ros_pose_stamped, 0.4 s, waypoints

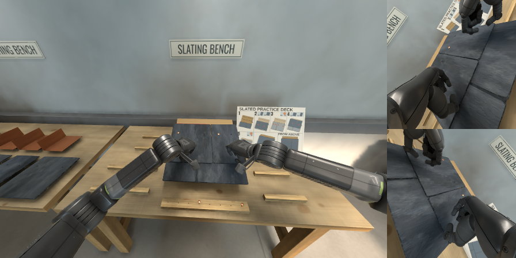R 568 -159 929, 33 -4 -94, 80 53 26, 10, tips 18 29 106, 18 65 108, 6 43 74, -10 40 66, -21 39 60. L 571 56 929, 31 9 -95, -82 53 -22, 11, tips 17 -29 107, 17 -65 108, 7 -43 74, -10 -40 66, -22 -39 60. Base. Head 3 28. Camera 122 4 1366, 84 5 -53, 5 -100 0
right_pose: {position: {x: 0.5676, y: -0.1586, z: 0.9288}, orientation: {x: 0.479, y: 0.861, z: 0.064, w: 0.158}}
right_gripper: {position: 0.0102}
right_thumb: {thumb_x: 0.0176, thumb_y: 0.0287, thumb_z: 0.1061}
right_index: {index_x: 0.0180, index_y: 0.0649, index_z: 0.1082}
right_middle: {middle_x: 0.0064, middle_y: 0.0431, middle_z: 0.0737}
right_ring: {ring_x: -0.0100, ring_y: 0.0401, ring_z: 0.0661}
right_little: {little_x: -0.0210, little_y: 0.0387, little_z: 0.0596}
left_pose: {position: {x: 0.5707, y: 0.0559, z: 0.9292}, orientation: {x: -0.482, y: 0.861, z: -0.039, w: 0.159}}
left_gripper: {position: 0.0105}
left_thumb: {thumb_x: 0.0172, thumb_y: -0.0287, thumb_z: 0.1065}
left_index: {index_x: 0.0175, index_y: -0.0651, index_z: 0.1075}
left_middle: {middle_x: 0.0066, middle_y: -0.0434, middle_z: 0.0738}
left_ring: {ring_x: -0.0095, ring_y: -0.0397, ring_z: 0.0664}
left_little: {little_x: -0.0216, little_y: -0.0391, little_z: 0.0596}
base: {forward: 0.0000, left: 0.0000, turn_left: 0.000}
head: {pan: 0.053, tilt: 0.490}

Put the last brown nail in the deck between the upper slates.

right_pose: {position: {x: 0.4438, y: -0.1859, z: 0.8741}, orientation: {x: 0.483, y: 0.870, z: 0.031, w: 0.096}}
right_gripper: {position: 0.0105}
right_thumb: {thumb_x: 0.0177, thumb_y: 0.0289, thumb_z: 0.1060}
right_middle: {middle_x: 0.0065, middle_y: 0.0431, middle_z: 0.0738}
right_ring: {ring_x: -0.0101, ring_y: 0.0401, ring_z: 0.0658}
right_little: {little_x: -0.0207, little_y: 0.0387, little_z: 0.0596}
left_pose: {position: {x: 0.4488, y: 0.0006, z: 0.8785}, orientation: {x: -0.480, y: 0.871, z: -0.025, w: 0.101}}
left_gripper: {position: 0.0102}
left_thumb: {thumb_x: 0.0173, thumb_y: -0.0290, thumb_z: 0.1065}
left_index: {index_x: 0.0173, index_y: -0.0652, index_z: 0.1075}
left_middle: {middle_x: 0.0066, middle_y: -0.0434, middle_z: 0.0739}
left_ring: {ring_x: -0.0095, ring_y: -0.0397, ring_z: 0.0665}
left_little: {little_x: -0.0215, little_y: -0.0391, little_z: 0.0596}
base: {forward: 0.0000, left: -0.0001, turn_left: 0.000}
head: {pan: 0.054, tilt: 0.493}
